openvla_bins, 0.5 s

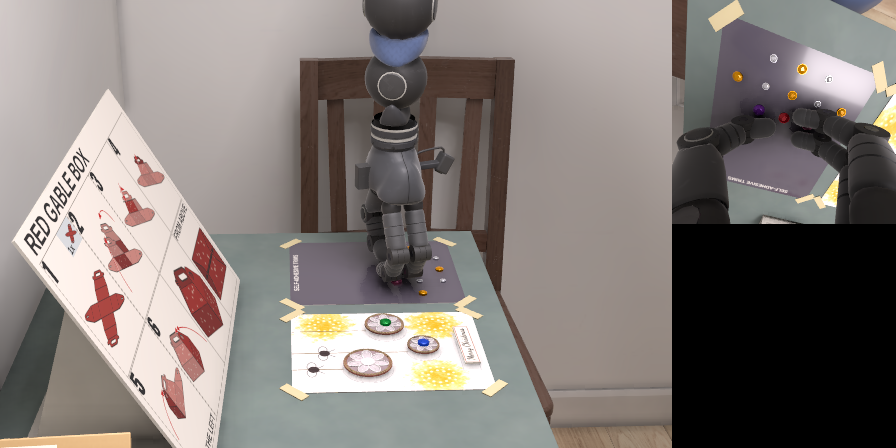R 72 58 1351, -1 91 42, 32 40 -86, 18, tips 0 -21 159, 15 19 161, -15 20 160. Base. Camera 1426, 1 -91 -42

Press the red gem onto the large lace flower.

127 132 130 128 128 128 29 128 130 128 128 126 128 128 126 128 128 128 128
